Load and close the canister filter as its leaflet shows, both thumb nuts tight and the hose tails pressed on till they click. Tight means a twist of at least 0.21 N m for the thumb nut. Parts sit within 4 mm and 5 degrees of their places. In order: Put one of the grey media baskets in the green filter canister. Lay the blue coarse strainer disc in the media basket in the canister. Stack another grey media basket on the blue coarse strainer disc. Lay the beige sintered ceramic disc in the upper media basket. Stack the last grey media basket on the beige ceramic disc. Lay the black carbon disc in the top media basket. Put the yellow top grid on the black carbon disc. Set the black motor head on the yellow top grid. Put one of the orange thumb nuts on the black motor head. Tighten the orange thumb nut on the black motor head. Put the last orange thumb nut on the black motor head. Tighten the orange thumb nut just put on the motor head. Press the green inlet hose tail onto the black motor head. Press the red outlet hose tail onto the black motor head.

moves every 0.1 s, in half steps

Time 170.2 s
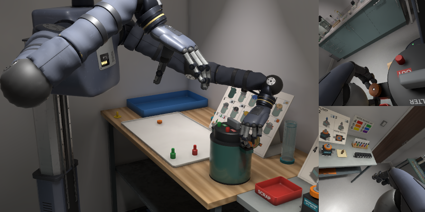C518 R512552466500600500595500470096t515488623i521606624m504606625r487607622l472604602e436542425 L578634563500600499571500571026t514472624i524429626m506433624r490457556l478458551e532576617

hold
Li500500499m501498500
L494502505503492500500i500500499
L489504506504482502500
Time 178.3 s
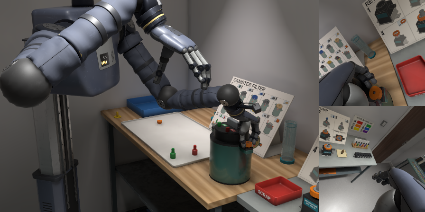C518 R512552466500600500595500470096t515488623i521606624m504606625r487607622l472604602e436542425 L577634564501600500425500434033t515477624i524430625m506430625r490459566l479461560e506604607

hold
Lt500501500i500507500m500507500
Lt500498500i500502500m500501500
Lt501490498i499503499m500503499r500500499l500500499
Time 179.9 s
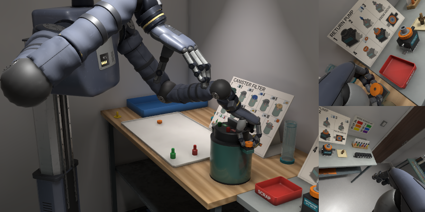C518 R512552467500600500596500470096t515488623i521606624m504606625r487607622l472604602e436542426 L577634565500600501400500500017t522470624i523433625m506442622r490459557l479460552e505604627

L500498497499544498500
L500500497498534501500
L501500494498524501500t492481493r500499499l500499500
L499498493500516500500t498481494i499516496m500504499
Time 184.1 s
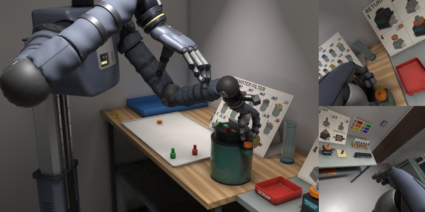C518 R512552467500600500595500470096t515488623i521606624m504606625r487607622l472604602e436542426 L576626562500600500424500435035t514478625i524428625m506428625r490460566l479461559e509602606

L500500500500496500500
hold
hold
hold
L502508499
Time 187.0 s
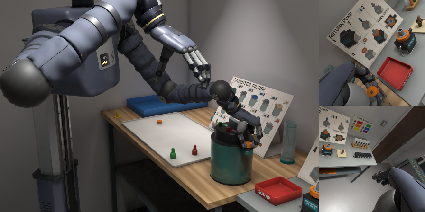C518 R512552467500600500595500470096t515488623i521606624m504606625r487607622l472604602e436542425 L577634561500600500400500497016t522468623i523438625m506435625r490459557l479459552e507604625

L500500500500526500500t489481493m500511495
L500500500499520498500
L501498502499512498500t487481493r500499499l500499500
L501500504500504500500
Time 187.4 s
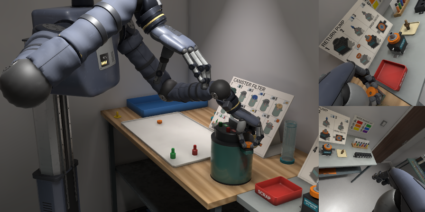C518 R512552466500600500595500470096t515488623i521606624m504606625r487607622l472604602e436542426 L577634560501600500400501510013t520466623i523441624m506435625r490458556l478458551e507603629

L501500507
Lt489483493i500502499m500513495
hold
hold
L500500503500500500500t488484493r500499500
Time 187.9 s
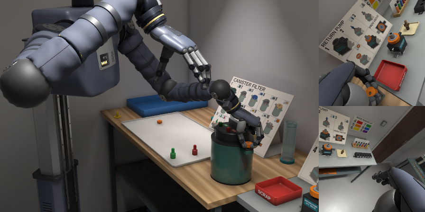C518 R512552466500600500595500470096t515488623i521606624m504606625r487607622l472604602e436542426 L577634560501600500400501510013t519466623i523442623m506434625r490457556l478458551e507603629

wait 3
Lt494486495i499500500m500513495
Lt495493498i499500500m500506498
Lt500501500i500499500m500499500
Lt500502500i501498500m500498500
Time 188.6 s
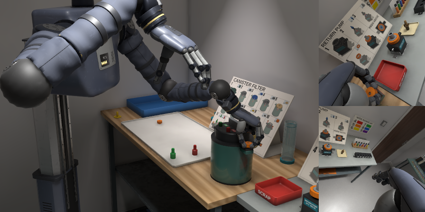C518 R512552466500600500595500470096t515488623i521606624m504606625r487607622l472604602e436542425 L576634560501600499401501510014t519467624i523442623m506433625r490457556l478458551e507603629

Lt499503500i501497500m500497500
L500500503t498504500i500496500m500497500
Lt497508500i500491501m500495500r500501502l500501501
Lt497509501i500491502m500498500r500502506l501502505
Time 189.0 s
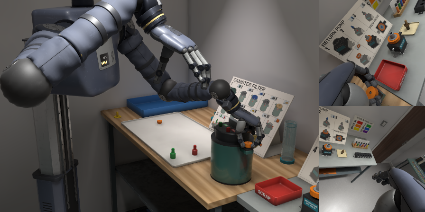C518 R512552467500600500596500470096t515488623i521606624m504606625r487607622l472604602e436542426 L576634561501600500400501510025t518472624i523436623m506429625r490457557l478458551e507603629

Lt498506501i500493502m500499500r500501504l500501503
Lr500503504l501501505
Li500498500r500502504l501501504
Lt499500500
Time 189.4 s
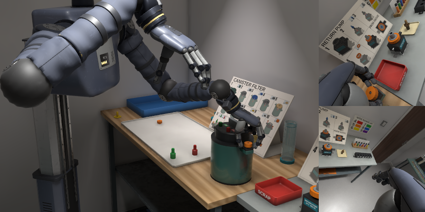C518 R512552467500600500595500470096t515488623i521606624m504606625r487607622l472604602e436542425 L576634561501600500400501510035t516478625i523429625m506428625r490460563l479460557e507603629

Ll500500502
Lr500499502l500500501
hold
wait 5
L503498508501486502500t500499500m500501500
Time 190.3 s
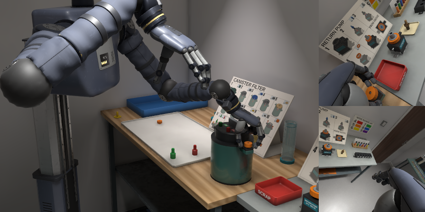C518 R512552467500600500595500470096t515488623i521606624m504606625r487607622l472604602e436542426 L576634560501600500400501510035t515478625i523428625m506428625r490460566l479461559e507603629

L505498516501468502500
L503500513501442502500
L501500504501424502500
L499498498500420500500
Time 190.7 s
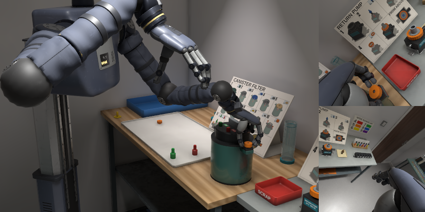C518 R512552467500600500595500470096t515488623i521606624m504606625r487607622l472604602e436542425 L577634563499600500404499471034t515478625i523428625m506429625r490460566l479461559e506605619

L499500498502428499500e506494427
L500500500502446499500
L500498500502468499500
L501498502500486500500
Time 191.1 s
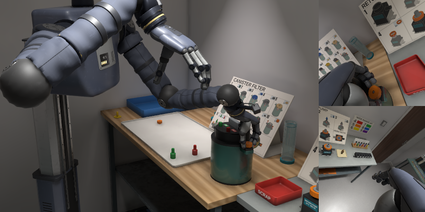C518 R512552466500600500595500470096t515488623i521606624m504606625r487607622l472604602e436542426 L577634563500600500424500435034t515478625i523428625m506429625r490460566l479461559e507604607

L501500502501496502500
L498500501
L499500498500500500500t500495500i500503501m500504500
Lt500488500i500510501m500512500
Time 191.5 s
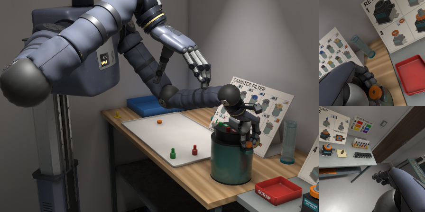C518 R512552467500600500595500470096t515488623i521606624m504606625r487607622l472604602e436542426 L577634563499600500425500433032t515476625i523429625m506430625r490460566l479461559e507603606

Li500511500
Lt500497499i500500499m500499499
Lt501489496i499500498m499501497r500500498l500500498
Lt502480492i499505497m499506495r500500497
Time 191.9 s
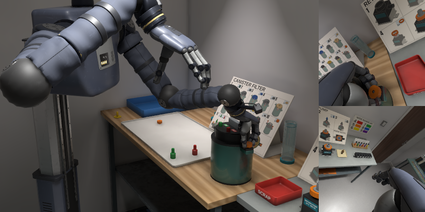C518 R512552467500600500595500470096t515488623i521606624m504606625r487607622l472604602e436542425 L577634562499600500425500434023t515472625i523434625m506435625r490460566l479461559e507603606

L501500502500502500500t502478492i499508497m499508496l501500497
L502498503500510500500t502478492i499511497m500510496r500500497
L502498503500520500500t502479493m500510497r500500497l501499498
L500498503500536500500r500500497l500500498
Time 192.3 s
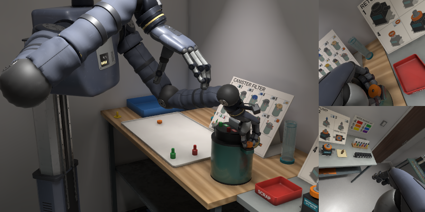C518 R512552466500600500595500470096t515488623i521606624m504606625r487607622l472604602e436542425 L577634563499600500420500439020t516470624i524435625m506436624r490460562l479460556e507604608

L500498503500548500500t501478493r500500497l500500498
L501498502499546498500
L500498500499538498500t497478492m500507497r500499497l500499498
L500498500500526500500
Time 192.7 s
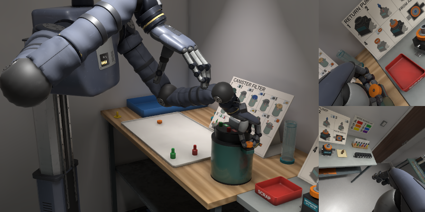C518 R512552467500600500595500470096t515488623i521606624m504606625r487607622l472604602e436542426 L577634563500600501405500468018t521470624i524434625m505438624r491460559l479460553e506605618

L502500499498516501500t493479493i499512497l500499498
Lr499499499
Lt491479493l500499499
hold
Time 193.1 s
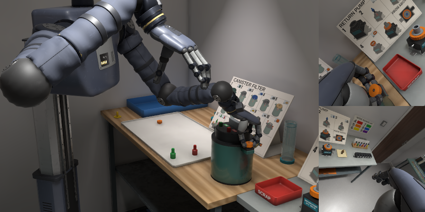C518 R512552467500600500595500470096t515488623i521606624m504606625r487607622l472604602e436542425 L577634563500600500403500474018t521469624i524434625m505438624r490458557l478459551e506605620

Lt490479492m501506498r500499499
L502500499500504500500
L502498499500514500500e506496518
L500500500500524500500t489479492
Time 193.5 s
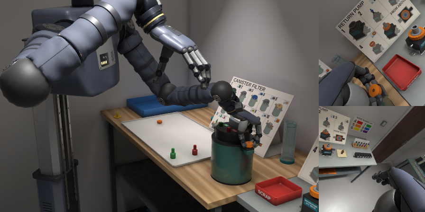C518 R512552467500600500595500470096t515488623i521606624m504606625r487607622l472604602e436542426 L577634563500600500403500477018t520469624i524434625m506438624r490458556l478458551e506605621

L502500499500530500500
L502500499500532500500
L500500497500528500500t488479492r500499500
L502500496500520500500
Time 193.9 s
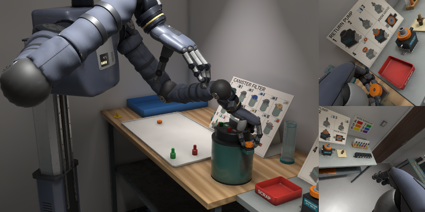C518 R512552467500600500596500470096t515488623i521606624m504606625r487607622l472604602e436542425 L577634563500600501400500498017t514469624i524433625m506440624r490457556l478458551e506604627

hold
Lt503482494i498516495m500505498
L498498494t512483495i498512497m499506498
Li498512497m499506498
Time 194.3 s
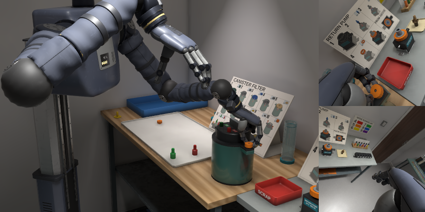C518 R512552467500600500595500470096t515488623i521606624m504606625r487607622l472604602e436542426 L578634563500600501400500502005t504461621i524437625m506444622r490457556l478458551e507603628

Lt512484495
L499500498500500500500t511483494i498514496m500505498
hold
hold
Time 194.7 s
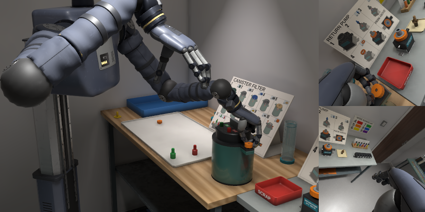C518 R512552467500600500595500470096t515488623i521606624m504606625r487607622l472604602e436542426 L578634564500600501400500502003t506460621i525436626m505447622r490457556l478458551e506603628

hold
L500500500t511482494i497514496m500504499
hold
hold
Lt510481493i496516495m500505498
L500500500500500500500
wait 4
L500500497t510483493i497515495m500503498
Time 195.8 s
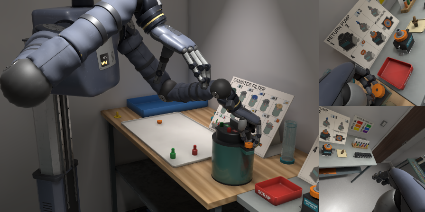C518 R512552467500600500595500470096t515488623i521606624m504606625r487607622l472604602e436542425 L578634564500600500400500502003t507460622i525436626m506448622r490457556l478458551e506603628

L498500494t508496499i498506498m500494501r500501502l500501501
L498500494t508513502i499495499m500483503r500502507l501502506
L498500494t508519502i499490499m500481503r500502508l501502507
L498500494498502501500t508520502i500490500m500484502
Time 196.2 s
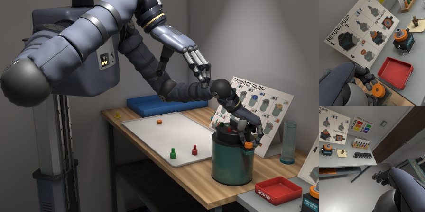C518 R512552467500600500596500470096t515488623i521606624m504606625r487607622l472604602e436542426 L577634563500600501400500502023t512471624i524432625m506434625r490459562l479460556e506603628

Lt505514500i500494500m500492500r500501503l500501503
L500500500t501504500m500497500
Lt499499500r500500501l500500501
hold
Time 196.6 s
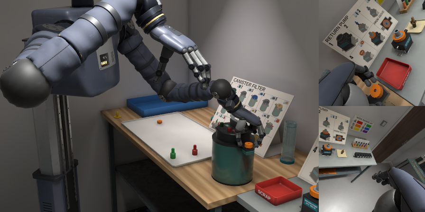C518 R512552466500600500595500470096t515488623i521606624m504606625r487607622l472604602e436542425 L577634562500600500400500503041t516482624i524426625m506426625r490460565l479461559e506603628

hold
L500490500
L500474500
L500452503500496500500t500497500i500501500m500501500
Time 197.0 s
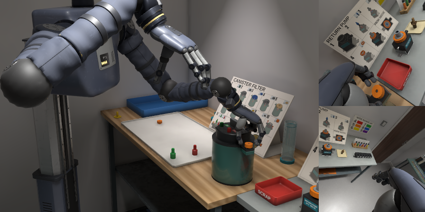C518 R512552467500600500595500470096t515488623i521606624m504606625r487607622l472604602e436542425 L577631562500600500400500503040t515481624i524426625m506426625r490459566l479461560e507603628

L496430508501492502500t500493499i499503499m500503499r500500499l500500499
L490414520500486500500t500499500i500501500m500501500r500500501l501500500
L483410539500482500500t500502500r500500501
L473422562500478500500l500500501
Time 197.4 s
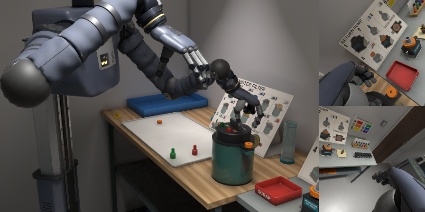C518 R512552466500600500595500470096t515488623i521606624m504606625r487607622l472604602e436542426 L575614567500600500400500493036t515478624i524427625m506427625r490460566l479461559e511600627

L463440583501476502500
L457462595501476502500e485498555
L456478599501474502500e472502565
L454492603501472502500e461504567
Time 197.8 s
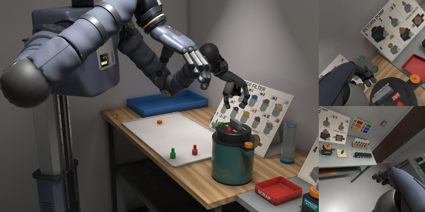C518 R512552467500600500595500470096t515488623i521606624m504606625r487607622l472604602e436542426 L566604586500600500403500475038t515480624i524427625m506427625r490459566l479461560e507600638

L454502603501472502500e463484593
L452510601501470502500e469460616
L454516603501468502500e459458609
L455520602501468502500e443472589
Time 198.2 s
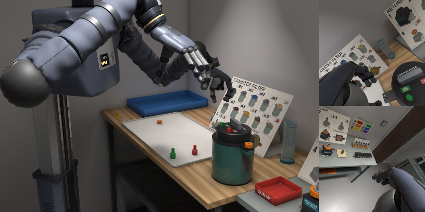C518 R512552467500600500595500470096t515488623i521606624m504606625r487607622l472604602e436542425 L556606608500600500411500454038t515480624i524427625m506427625r490459566l479461560e498594660

L454522600500470500500
L454524597500468500500
L454528597501466502500
L456530596501466502500
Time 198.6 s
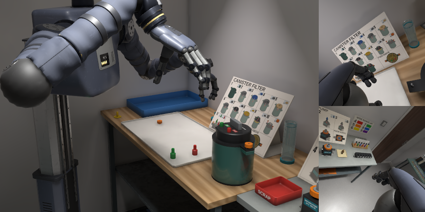C518 R512552467500600500595500470096t515488623i521606624m504606625r487607622l472604602e436542426 L546611630500600499425499434038t515480624i524427625m506427625r490459566l479461560e481590675

L456532596501468502500
L456536596503466500500
L456538596503466500500
L456538596501466502500
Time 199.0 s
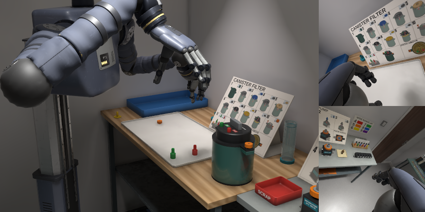C518 R512552467500600500595500470096t515488623i521606624m504606625r487607622l472604602e436542426 L536619651500600500444499417038t515480624i524427625m506427625r490459566l479461560e461587681

L455538594500466500500
L456540593502466499500e421496493
L456542593503468500500e433494492
L456544593501468502500e440498489
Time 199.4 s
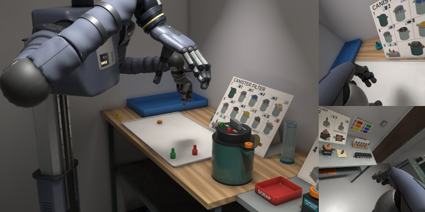C518 R512552467500600500595500470096t515488623i521606624m504606625r487607622l472604602e436542425 L526628671500600499467499406038t515480624i524427625m506427625r490459566l479461560e443586679

L458544592500468500500e448502485
L459544591502468499500e456502483
L458544592503470500500
L458546592501472502500
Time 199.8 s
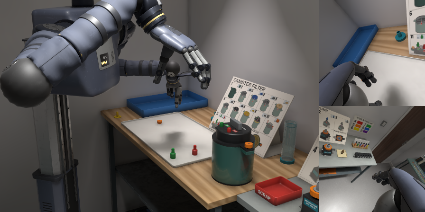C518 R512552467500600500595500470096t515488623i521606624m504606625r487607622l472604602e436542426 L517637692500600499490499401038t515480624i524427625m506427625r490459566l479461560e434586676

L458548589500472500500
L458550589502472499500e488504491
L458550589502474499500
L461550589500476500500
